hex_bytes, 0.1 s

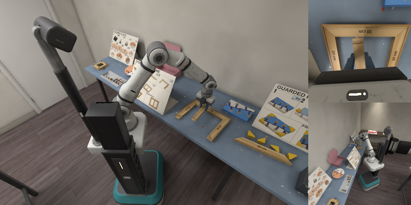R 282 819 771, 0 100 1, 75 0 -66, 29. Base. Camera 1758, -5 69 72, 100 7 0

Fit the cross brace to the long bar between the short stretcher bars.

7EF82686680D80C80CDDC800800800
